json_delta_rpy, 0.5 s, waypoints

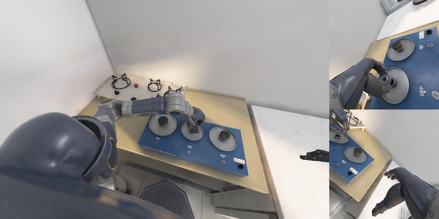R 368 -350 225, 0 0 -100, 94 34 0, 96, tips 15 -12 123, 21 106 124, 4 106 125, -13 107 122, -28 104 102. L 436 42 121, 3 -2 -100, -79 61 -3, 30, tips 15 -23 124, 24 -68 125, 6 -69 126, -10 -42 56, -22 -41 51. Base. Head 28 50. Camera 101 35 610, 57 30 -77, 47 -88 0

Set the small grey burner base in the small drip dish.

{"right": {"position": {"x": -0.2, "y": -0.1, "z": 0.0}}, "left": {"position": {"x": -0.8, "y": -0.6, "z": -13.1}, "rotation": {"roll": -0.1, "pitch": 0.0, "yaw": 0.0}, "grip": 0.16, "thumb": {"thumb_x": 1.3, "thumb_y": -19.7, "thumb_z": -4.9}, "index": {"index_x": -1.2, "index_y": 7.9, "index_z": -1.9}, "middle": {"middle_x": -0.1, "middle_y": 10.1, "middle_z": -3.2}, "ring": {"ring_x": -0.5, "ring_y": 0.4, "ring_z": 0.5}, "little": {"little_x": 0.4, "little_y": -0.1, "little_z": 0.6}}, "head": {"pan": -0.2, "tilt": 0.0}}
